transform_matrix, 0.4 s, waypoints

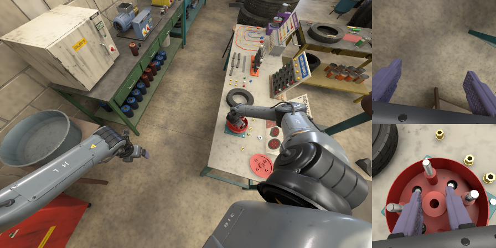R 236 -703 84, -19 -61 -77, -95 30 0, 36. L 501 17 304, 0 -4 -100, -71 -71 3, 94. Base. Camera 205 -46 962, 33 -34 -88, -72 -69 0
right matrix: -0.230 -0.955 -0.190 0.236 -0.733 0.298 -0.612 -0.703 0.641 -0.002 -0.768 0.084; gripper: 0.036
left matrix: 0.708 -0.707 0.000 0.501 -0.706 -0.707 -0.037 0.017 0.026 0.026 -0.999 0.304; gripper: 0.094
base: 0.000 0.000 0.000

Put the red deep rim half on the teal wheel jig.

right matrix: -0.222 -0.958 -0.183 0.238 -0.733 0.288 -0.616 -0.704 0.643 -0.002 -0.766 0.076; gripper: 0.000
left matrix: 0.708 -0.707 0.000 0.501 -0.706 -0.707 -0.038 0.016 0.027 0.027 -0.999 0.304
